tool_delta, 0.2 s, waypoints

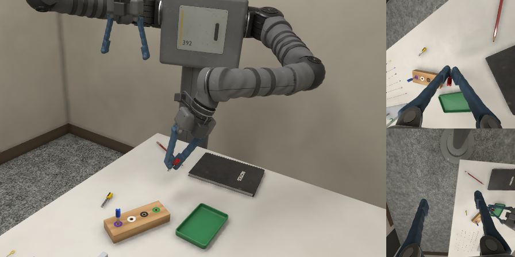R -192 250 1020, 0 100 0, 97 0 -23, 124. L -14 476 752, -37 93 -3, 82 34 45, 4. Camera 574, 4 44 90, 100 -9 0

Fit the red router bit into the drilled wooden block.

R500500500500500500500 L463460512493486519496
